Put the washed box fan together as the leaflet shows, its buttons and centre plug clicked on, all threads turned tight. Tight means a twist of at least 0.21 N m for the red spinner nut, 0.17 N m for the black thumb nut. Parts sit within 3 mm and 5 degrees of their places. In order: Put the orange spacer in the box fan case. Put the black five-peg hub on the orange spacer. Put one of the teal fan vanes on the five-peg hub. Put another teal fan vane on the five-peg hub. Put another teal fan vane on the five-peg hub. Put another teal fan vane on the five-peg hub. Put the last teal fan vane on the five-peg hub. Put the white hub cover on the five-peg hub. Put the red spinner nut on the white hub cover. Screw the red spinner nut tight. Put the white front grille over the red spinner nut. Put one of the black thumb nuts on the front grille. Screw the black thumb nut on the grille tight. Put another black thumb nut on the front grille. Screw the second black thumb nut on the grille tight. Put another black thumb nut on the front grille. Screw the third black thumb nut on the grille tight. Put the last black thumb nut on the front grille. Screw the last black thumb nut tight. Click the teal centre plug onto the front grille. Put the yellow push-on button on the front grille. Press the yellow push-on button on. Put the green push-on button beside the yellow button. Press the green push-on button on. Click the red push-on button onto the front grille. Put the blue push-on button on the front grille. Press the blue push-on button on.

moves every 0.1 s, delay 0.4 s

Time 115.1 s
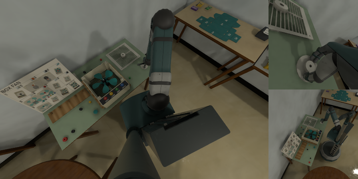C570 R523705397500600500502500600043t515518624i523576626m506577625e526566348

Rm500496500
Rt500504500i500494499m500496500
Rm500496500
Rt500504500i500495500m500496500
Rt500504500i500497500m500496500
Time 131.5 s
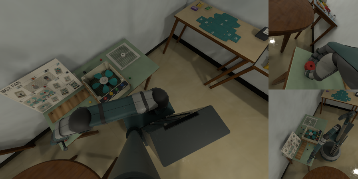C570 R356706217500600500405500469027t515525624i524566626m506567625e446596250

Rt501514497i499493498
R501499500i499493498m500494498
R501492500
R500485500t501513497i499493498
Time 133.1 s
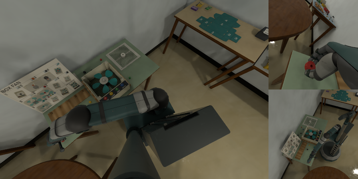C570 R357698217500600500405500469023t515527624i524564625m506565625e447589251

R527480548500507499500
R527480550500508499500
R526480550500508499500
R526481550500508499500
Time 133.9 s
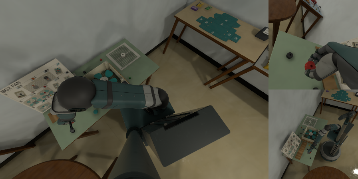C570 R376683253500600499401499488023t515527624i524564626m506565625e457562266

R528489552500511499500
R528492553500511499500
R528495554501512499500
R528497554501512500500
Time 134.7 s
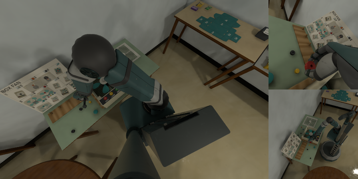C570 R399673295500600500402500518023t515527624i524564626m506565625e473545284

R529501554501514500500
R529502553500514500500
R527504551500513500500
R521508540501510499500
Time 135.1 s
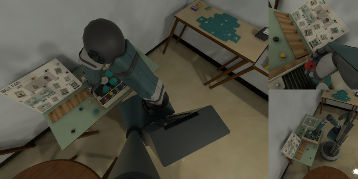C570 R411673316500600500407500536023t515527624i524564626m506565625e478543293

R514511528501506499500
R508508515501503500500
hold
hold
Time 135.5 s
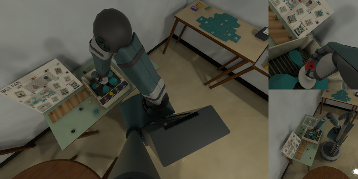C570 R422674336500600500416500554023t515527624i524564626m506565625e483543302

hold
R500500501
hold
R500502501
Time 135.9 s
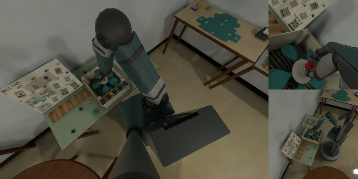C570 R425677341500600500418500557023t515527624i524564626m506565625e482545306

R500506501
R500507501
R500506500
R500505500
R500505500
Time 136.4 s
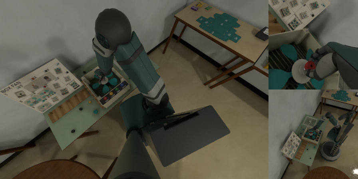C570 R425677342500600500418500557023t515527624i524564626m506565625e482545306

R500505500
R500504500
R500503500
R500502500
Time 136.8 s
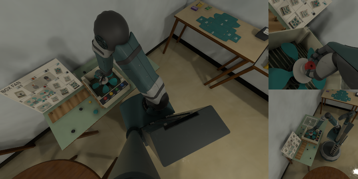C570 R424680342500600500418500557023t515527624i524564626m506565625e480547308

hold
hold
hold
R500499500t503526491i498486495m499487495
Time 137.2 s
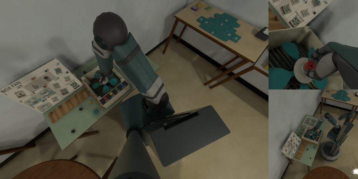C570 R424681342500600500418500557023t515527624i524564626m506565625e479548308

R500498500t504534486i497482493m499484493
R500500500t504535485m499483492
R501502500t503528490i498486495m500486494
Rt501509498i499495499m501495499
Rt500498500i500501500m501501500
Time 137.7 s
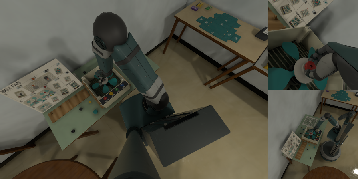C570 R424682342500600500418500557022t516527624i524564625m506565625e479548308

R500500500t499496500i500503500m500503500
Rt499495500i500505500m500505500
Rt499493500i500510500m500508500
Rt499496500i499508500m500506500
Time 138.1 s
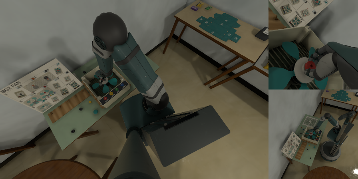C570 R425682342500600500418500557022t517527624i524563625m506565625e479548309

Ri500504500
R500499500
R500493500501498498500
R500488500502494496500t500498500i500502500m501502500
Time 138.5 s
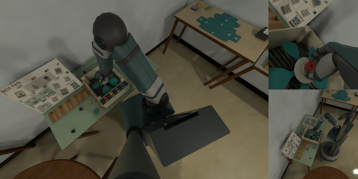C570 R424682342500600500418500557033t516522624i524570626m506571625e479548309

R498487499506484490500
R497490498511472485500t500498500
R497492497514462480500m500501500
R498492496515455477500
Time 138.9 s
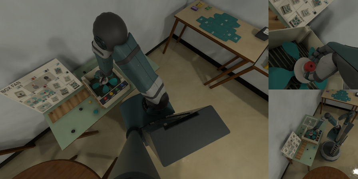C570 R425681342501600501417500556039t515520624i524574626m506574625e480548308

R499493496515451477500
R499495497514448478500
R500496498512448479500
R500496498511447479500
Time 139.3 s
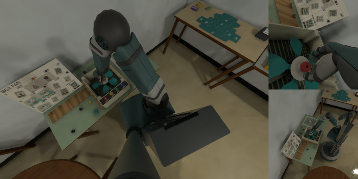C570 R424676342517597519403513523043t515518624i524576626m507576625e481545305

R501496500509446481500
R501497502507446482500
R500498505505445483500
R500499506503445484500
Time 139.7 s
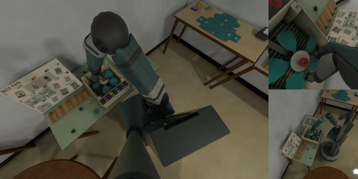C570 R424673342520582553420545460043t515518624i524576626m507576625e480545302

R499500508501447486500
R499501508499450487500
R500503507498461490500
R500504505498473494500
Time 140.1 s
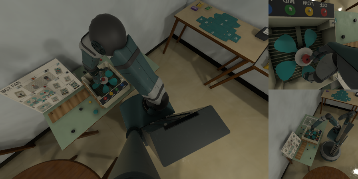C570 R423672343490573567484566426043t515518624i524576626m507576625e478546302

R500510502499486497500
R500514501499499499500
R501510501500524500500
R502507503500548500500i500504500
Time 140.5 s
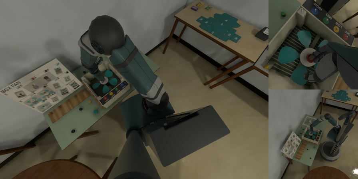C570 R422672345462578549546562437043t515518624i524576626m507576625e477548305

R503506503500559501500m500504502
R504506503501561501500i500507501m500505502
R505506503501562501500i500507501m500506502
R505506502501562501500i501507501m500507502
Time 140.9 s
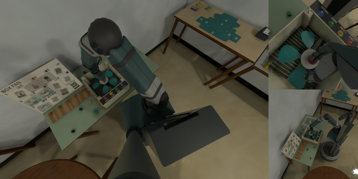C570 R422675346465580548548560436039t515518624i524572625m507573624e474551307

R505506501500562501500i501508501
R505506500500562500500i501508501m500507502
R504507499500562500500i501508501m500507503
R504507497500562500500i501509501m500507503
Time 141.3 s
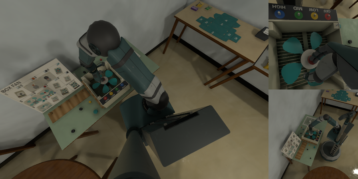C570 R426675346514580558482560422040t515518624i523573625m506573624e472553308

R503507496500562500500m500508503
R502507496500562500500i501510501
R501507496499562500500i501511501m500509503
R500507496499562499500m499510503
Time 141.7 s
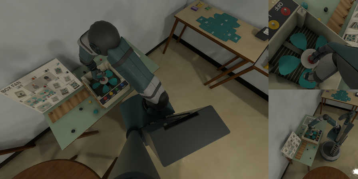C570 R428675344554580527429560464041t515518624i524573625m507574624e472554310

R499506496499562499500i501512501
R498507497499562499500i501513501m499511502
R497507498499563499500m500512502
R497507498499563499500i501514501
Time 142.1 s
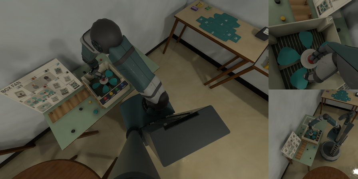C570 R428675340554581476427559533040t515518624i524573625m507573625e474553312

R497507499499562499500m500513502
R496507500499562499500i501515501m500513503
R496507501499562499500m500513503
R497507501499558499500i502515501m500513503
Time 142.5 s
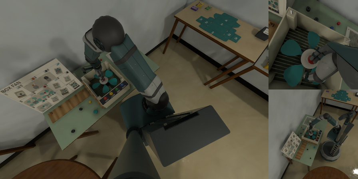C570 R425675338515580442479559578041t515518624i523573625m506574625e476552312

R498507500499537500500i502515501m500513503
R499508499500515500500m500513502
R500508499i502515500m500513502
hold
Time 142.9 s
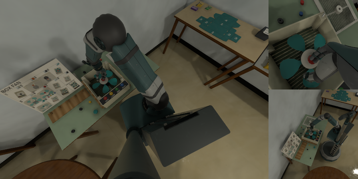C570 R421675339464580452547560565042t515518624i523574625m506575625e477550310

R500508499499504499500m500514502
R499508501500525500500i503516500
R499508503500548500500m501514502
R499508504500559500500
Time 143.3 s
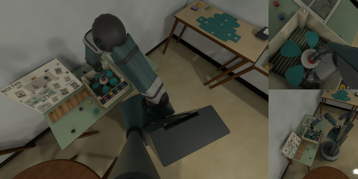C570 R420675340450580466565560546042t515518624i523575626m506575625e477549309

R500507504500557500500
R500499503500537500500
R500492501500511500500
R500492498500479501500m500509501
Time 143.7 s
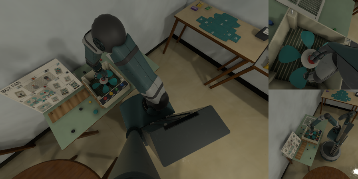C570 R420675341442580484577560522043t515518624i524576625m506576625e477549308

R500496496500454501500i501504500m500501500
R500499495500443501500i499491500m500491498
R501500495500440501500i498487500m500489498
R503500496500439500500i498488500m500491499
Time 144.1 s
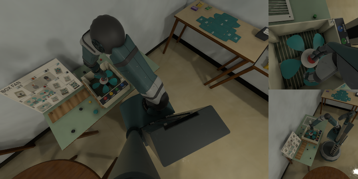C570 R420673343442580514578559480053t515518624i525586626m507586627e478548306

R504500496500439500500
R504500497500439500500
R505500498500440500500
R506500499500440500500
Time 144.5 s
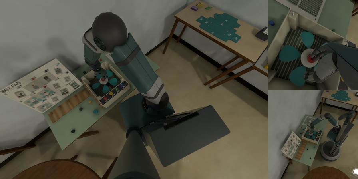C570 R420672340447580471570560539049t515517624i525582626m507581626e479547307

R505500500500439500500
R505501501500439500500
R505501502500439500500
R504500504500440500500
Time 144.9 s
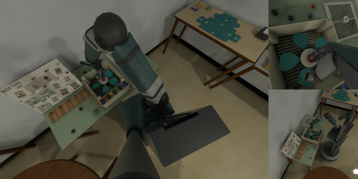C570 R424672337490580441514560578044t515517624i524576626m507577626e479549309

R503499504500440500500
R502500505500439500500
R501501505500439500500
R500501505500439500500
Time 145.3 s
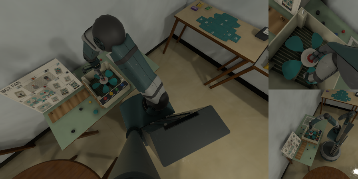C570 R428672338540580454448560560044t515517624i524576626m507577626e477551311

R499500505500440500500
R498499505500440500500
R497499504500440500500
R496500503500439500500
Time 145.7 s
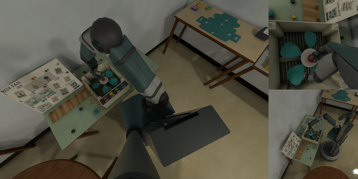C570 R430672342560580502420560498044t515517624i524576626m507577626e475552310

R496501502500439500500
R495500501500439500500
R495500500500440500500
R495500499500440500500
